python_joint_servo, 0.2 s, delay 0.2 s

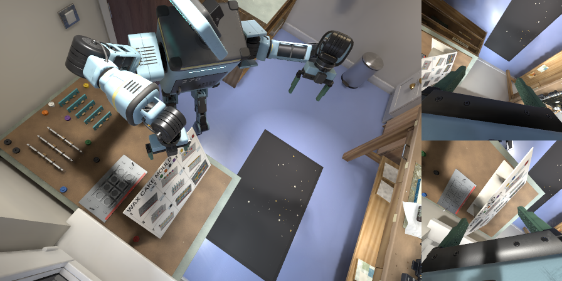R joints -12 145 45 91 133 -88 36, 479 -263 1222, 0 0 -100, 0 100 0, 110. L joints 125 62 -53 109 -72 115 -156, 402 325 1279, 29 -17 -94, 51 86 0, 110. Torso joints 456. Base. Camera 746 -341 1974, -32 28 -90, 32 93 18
right.servo_j([-0.210, 2.522, 0.794, 1.587, 2.326, -1.528, 0.630])
right.gripper.move(0.110)
left.servo_j([2.186, 1.083, -0.933, 1.898, -1.254, 2.013, -2.724])
left.gripper.move(0.110)
torso.move(0.456)
base.move(0.000, 0.000, 0.000)

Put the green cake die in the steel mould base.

right.servo_j([-0.230, 2.441, 0.843, 1.652, 2.258, -1.552, 0.625])
right.gripper.move(0.070)
left.servo_j([2.188, 1.080, -0.933, 1.899, -1.253, 2.014, -2.720])
